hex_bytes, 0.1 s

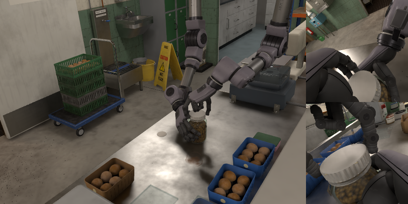R 149 649 1019, 72 55 -42, -50 -1 -87, 63, tips 16 7 124, 24 83 125, 5 88 125, -15 89 122, -36 84 109. L 142 569 1022, -1 100 0, 100 1 0, 64, tips 19 -9 125, 24 -90 125, 5 -88 126, -12 -43 56, -28 -40 51. Base. Camera 697, -3 44 90, 100 8 0

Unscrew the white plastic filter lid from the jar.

8008008008008008007F08008008008008008008008008008008008008008008007FD8017FC7FC818AA13DD7F38298008007C980C8007CB8017FE80E8267FD80E81A800800800
